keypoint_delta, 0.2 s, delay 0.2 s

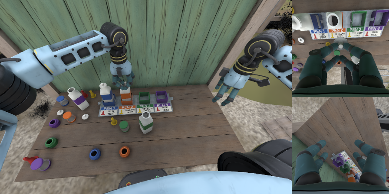R 328 376 305, -1 100 0, -49 0 -87, 67, tips 19 -42 131, 19 42 131, -19 42 131, -19 -42 131. L -101 379 368, 0 100 -1, 100 0 2, 9, tips 19 14 131, 19 -12 131, -19 -8 130, -19 4 131. Base. Camera 615, 0 79 61, 100 0 0

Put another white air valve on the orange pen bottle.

R500500500502500504498500496t500499500i500500500m500500500r500500500 L476521547491499506509499504t500495498i500509496m500509496r500491496 B500500500
